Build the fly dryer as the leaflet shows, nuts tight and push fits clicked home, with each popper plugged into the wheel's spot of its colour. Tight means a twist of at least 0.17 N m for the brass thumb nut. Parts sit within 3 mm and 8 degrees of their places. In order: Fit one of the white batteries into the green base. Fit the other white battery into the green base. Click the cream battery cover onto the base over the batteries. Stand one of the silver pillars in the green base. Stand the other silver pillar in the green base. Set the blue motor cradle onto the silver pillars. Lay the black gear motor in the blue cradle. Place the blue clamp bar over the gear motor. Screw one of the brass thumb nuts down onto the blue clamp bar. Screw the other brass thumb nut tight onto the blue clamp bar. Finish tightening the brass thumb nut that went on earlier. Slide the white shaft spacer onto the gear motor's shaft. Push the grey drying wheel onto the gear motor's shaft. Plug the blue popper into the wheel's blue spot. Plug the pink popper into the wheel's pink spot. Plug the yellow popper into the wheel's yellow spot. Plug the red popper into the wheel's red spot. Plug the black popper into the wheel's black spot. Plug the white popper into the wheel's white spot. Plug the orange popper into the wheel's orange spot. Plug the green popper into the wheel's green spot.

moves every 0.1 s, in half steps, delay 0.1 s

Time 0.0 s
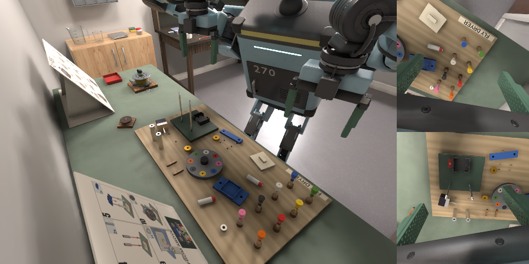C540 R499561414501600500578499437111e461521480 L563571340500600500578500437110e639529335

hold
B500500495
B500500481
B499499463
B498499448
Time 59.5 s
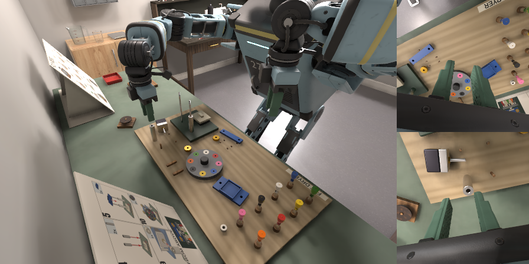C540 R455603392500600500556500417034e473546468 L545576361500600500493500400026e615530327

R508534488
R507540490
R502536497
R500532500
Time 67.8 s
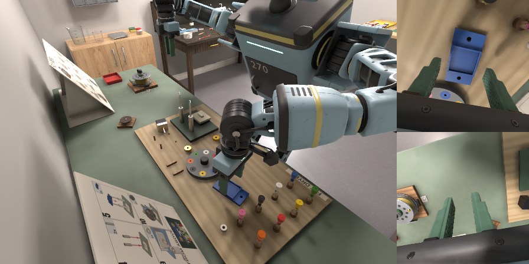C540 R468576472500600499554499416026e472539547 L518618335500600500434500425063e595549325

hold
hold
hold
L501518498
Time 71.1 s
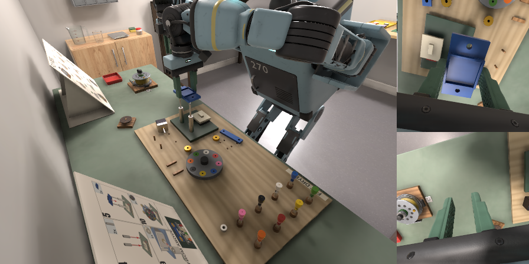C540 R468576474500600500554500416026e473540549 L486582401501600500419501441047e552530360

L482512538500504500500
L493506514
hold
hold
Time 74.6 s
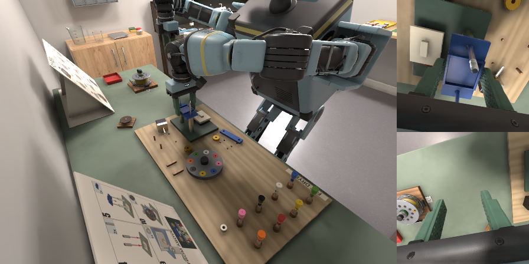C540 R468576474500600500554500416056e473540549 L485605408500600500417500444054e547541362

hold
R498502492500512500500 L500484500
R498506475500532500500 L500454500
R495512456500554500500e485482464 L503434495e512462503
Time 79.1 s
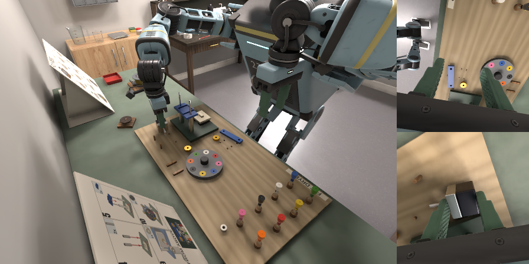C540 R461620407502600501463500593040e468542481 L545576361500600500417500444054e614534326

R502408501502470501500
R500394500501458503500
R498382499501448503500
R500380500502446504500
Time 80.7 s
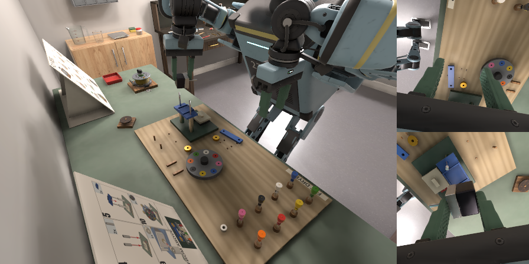C540 R486577406489599502406490468040e475522481 L545576361500600500417500444054e614534326

R500572500503466502500
R500546500502478501500
R500518500
hold
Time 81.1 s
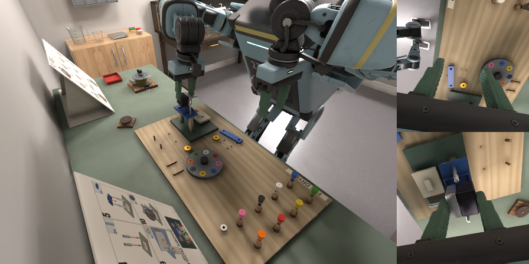C540 R486593406487599502418490444040e472529479 L545576361500600500417500444054e614534326

R500498500
hold
R499504502
R501514503
R501518503
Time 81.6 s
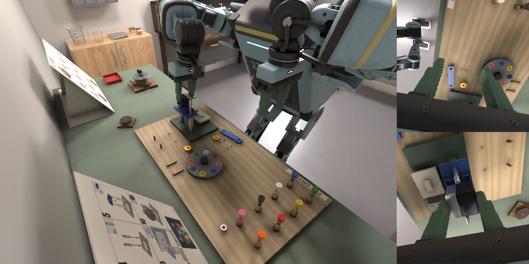C540 R486593406487599502418491444040e472530479 L545576361500600500417500444054e614534326

R500514500
R501508498
R506504499
R508500498
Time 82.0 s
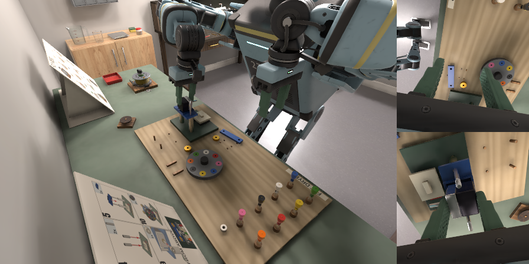C540 R486597406487599502418491444040e472531479 L545576361500600500417500444054e614534326

R508500498501500498500
R506500499501500496500
R502502501498498489500
R501502503497498483500
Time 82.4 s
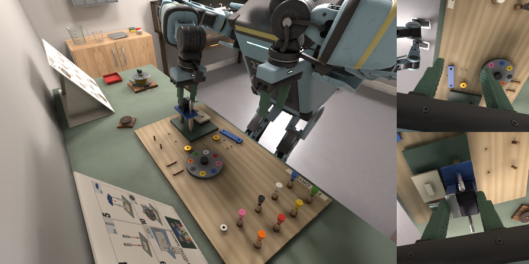C540 R487597406488599502418491444040e472532478 L545576361500600500417500444054e614534326

R499504502496500481500
R499504502498500484500
R499504502
R499504502
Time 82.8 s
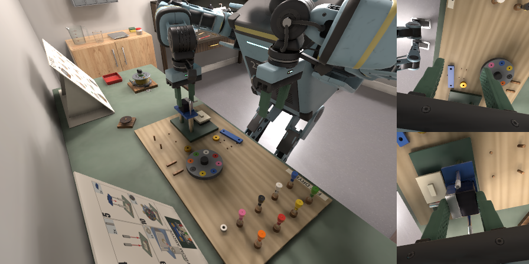C540 R487598406500600500417500444040e469535482 L545576361500600500417500444054e614534326

R499506502
R499504502
hold
hold
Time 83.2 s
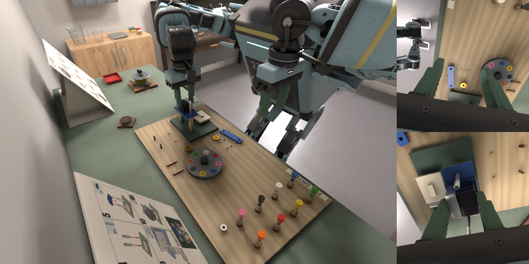C540 R487599406500600500417500444040e469536482 L545576361500600500417500444054e614534326

R499504502501500498510
R499504502501500498508
R499502502500500500500
hold
R503486499 L507500490
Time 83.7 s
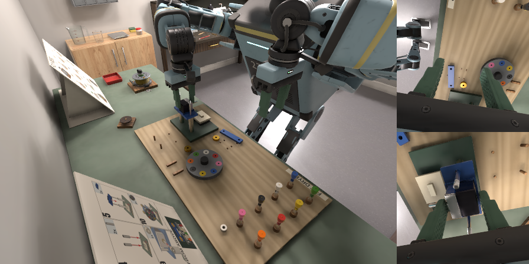C540 R486599407501600500417501444048e469536482 L545576361500600500417500444054e614534326

R507464497 L519500474
R517452492500498500500 L530500458
R535454487500496500500e516470487 L538500446
R556462480500496500500 L537500448
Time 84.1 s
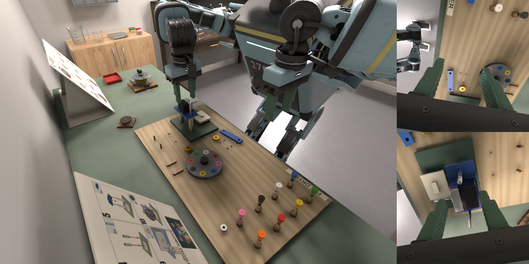C540 R488593406501600500418500443048e470533481 L549576355500600500417500444054e619537325

R572470473499494502500 L528500461
R585482469499492502500 L516500475
R587500469500492500500
R582526470500492500500
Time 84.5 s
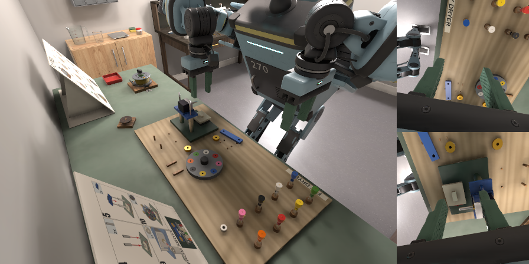C540 R503586400500600499420499439048e476528473 L555576346500600500417500444054e628541325

R569552476499492502500
R554572480499492502500e520520458
R544580484500494500500e516530460
R539584485500494500500e512542463 L500500500
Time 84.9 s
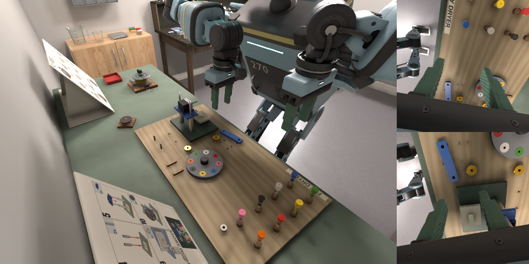C540 R519596395499600499424499435048e481531462 L555576346500600500417500444054e628541325

R535586487498492499500e511540469
R528576490497494501500e511538472
R519558493499496502500e508530481
R511538495
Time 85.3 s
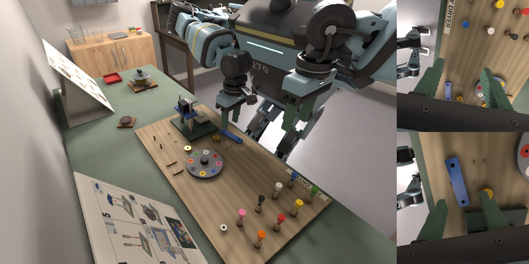C540 R527614392499600499427498431048e485539454 L555576346500600500417500444054e628541325

R504516498500498500500
hold
hold
hold
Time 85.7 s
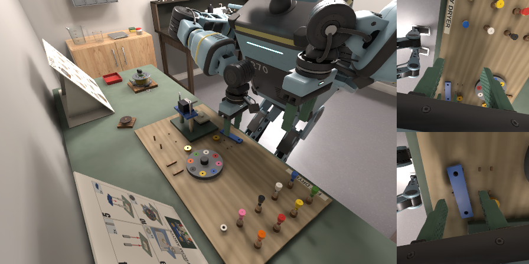C540 R528619392498600499429498430048e485542453 L555576346500600500417499444054e628541325

R500500500500500500491
hold
hold
hold
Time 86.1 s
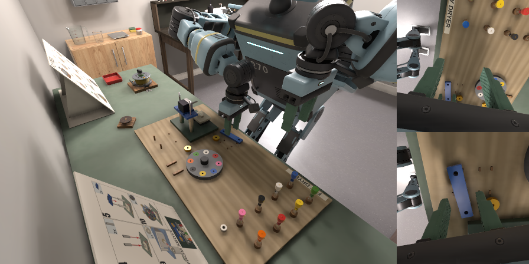C540 R528619392498600499429498430039e485542453 L555576346500600500417500444054e628541325

R502508501498500499500
R503522502499500497500
R501530503499500497500
R500530500
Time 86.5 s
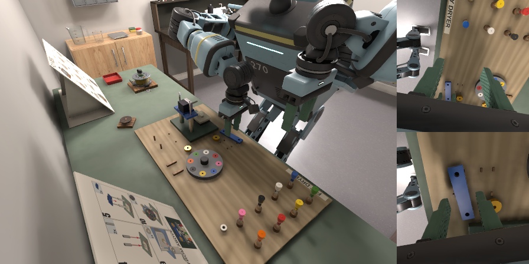C540 R529621392499600499429498430039e485544453 L555576346500600500417500444054e628541325

R500522500
R502510501
hold
hold
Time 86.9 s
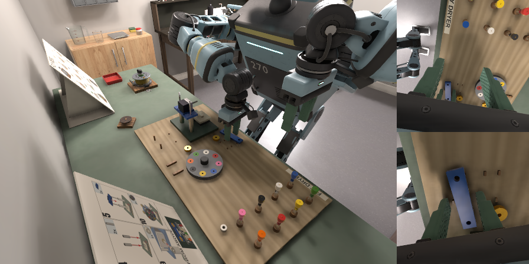C540 R529626392500600498429499430039e485546452 L555576346500600500417500444054e628541325

hold
R500500500500500500462
hold
hold
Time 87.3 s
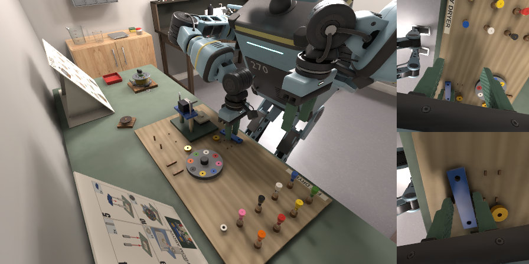C540 R529626392500600498429499430023e485546452 L555576346500600500417500444054e628541325

hold
R497486501
R491460503
R480438508500504500500
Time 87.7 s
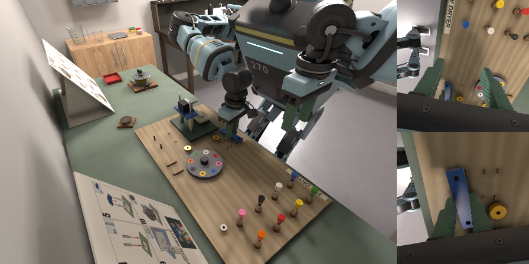C540 R528624392500600498429499430021e484546453 L555576346500600500417500444054e628541325

R467430514501506498500
R452424519501506498500
R440418525503508499500e476456551
R434414528502508501500e476454558
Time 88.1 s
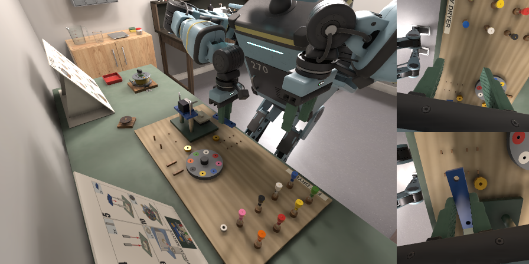C540 R519608396500600498426499433021e480538460 L555576346500600500417500444054e628541325

R431414529502508501500e479460558
R428420529503508499500e482466557
R428430529503508499500
R424450532502508501500
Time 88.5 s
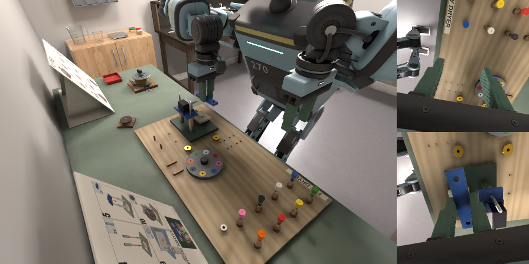C540 R504589402500600499422500438021e475529473 L555576346500600500417500444054e628541325

R418472534502510501500
R424496532502508501500
R442512522500506500500
R465514513
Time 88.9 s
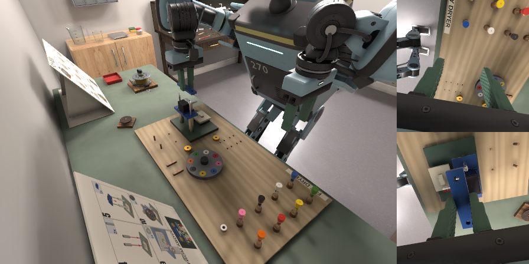C540 R487585409500600500418500443021e471528484 L555576346500600500417499444054e628541325

R485508505502502501500
hold
hold
hold
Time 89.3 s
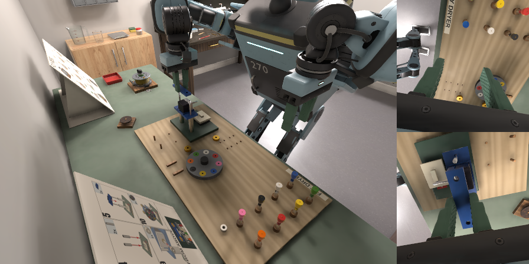C540 R484586410500600501417500444021e470530486 L555576346500600500417500444054e628541325

R509508487502498501500
R516514475503498502500
R513514480
R504510493
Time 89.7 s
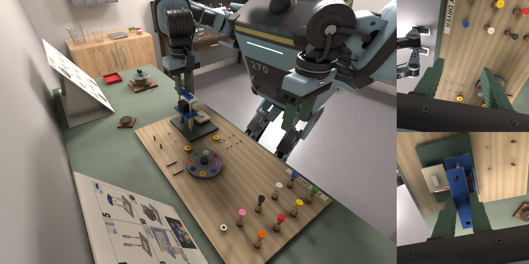C540 R486588407499600502418500443021e471530482 L555576346500600500417500444054e627541325

R502508501500500500500
R499506502
R500506500
R500506500
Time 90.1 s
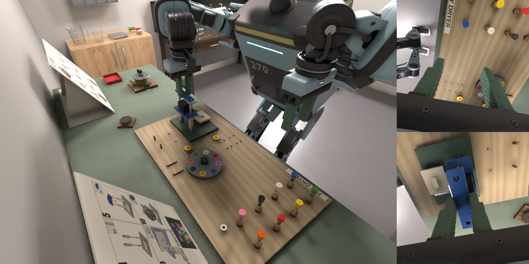C540 R486590406499600502417500444021e471531481 L555576346500600500417500444054e628541325

R500512500
R500514500e500500500
R502508501
hold
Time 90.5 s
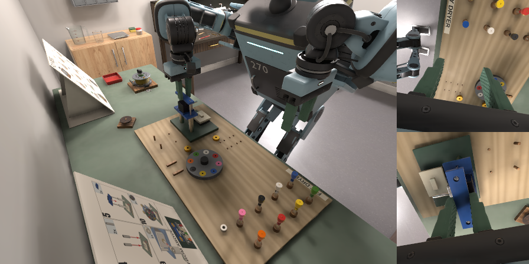C540 R486592406499600502417500444021e471532481 L555576346500600500417500444054e628541325

hold
hold
R500516500
R500530500
R502524501
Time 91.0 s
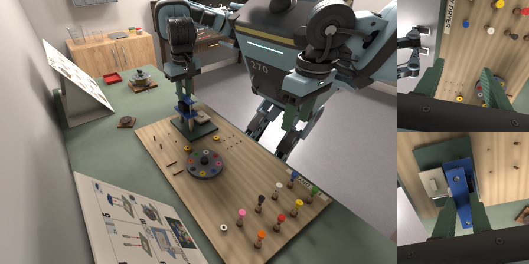C540 R486593406498600502417500444021e471532481 L555576346500600500417500444054e628541325

hold
hold
R502508501503500499519
hold
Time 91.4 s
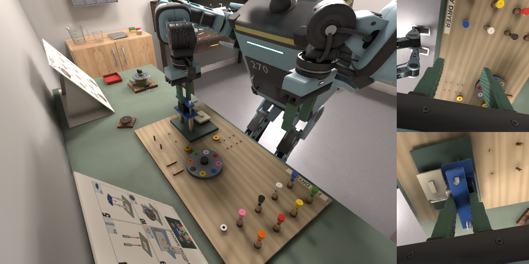C540 R486595406499600502417500444021e470533481 L555576346500600500417499444054e628541325

R500504500
hold
R500488500500498500500
R504464498
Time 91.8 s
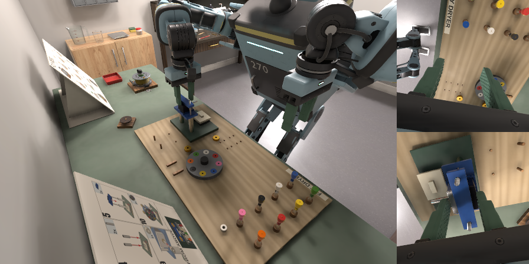C540 R486596406499600503417500444040e470533480 L555576346500600500417500444054e628541325

R515444491500494500500
R532444480500488500500
R547462471500484500500
R556488465500480500500
